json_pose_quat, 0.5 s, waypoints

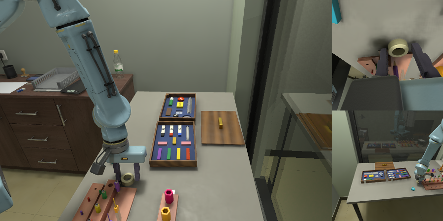R 427 -196 20, -13 -12 -98, 70 -72 0, 43. Camera 241 -637 486, 56 66 -50, 74 -67 -6
{"arm": {"position": [0.427, -0.196, 0.020], "rotation": [0.033, 0.923, 0.374, -0.081], "gripper": 0.043}}

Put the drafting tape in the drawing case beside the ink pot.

{"arm": {"position": [0.427, -0.196, 0.019], "rotation": [0.034, 0.924, 0.373, -0.081], "gripper": 0.030}}
